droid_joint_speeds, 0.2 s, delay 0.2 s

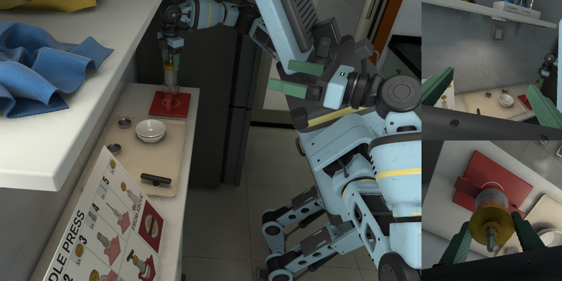R joints 147 46 -113 73 -71 94 162, 585 -370 191, 0 0 -100, -68 73 0, 58. L joints 67 92 46 141 -72 67 44, 274 264 490, 89 -45 -7, -46 -89 -5, 110. Torso joints 384. Base. Camera 425 894 789, -2 -79 -61, -100 -3 7

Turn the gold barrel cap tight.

[0.00, 0.00, 0.00, 0.00, 0.00, 0.00, 0.00, 0.31, 0.00, -0.01, 0.00, 0.00, 0.00, 0.01, 0.00, 0.00, 0.000, 0.000, 0.000, 0.00]
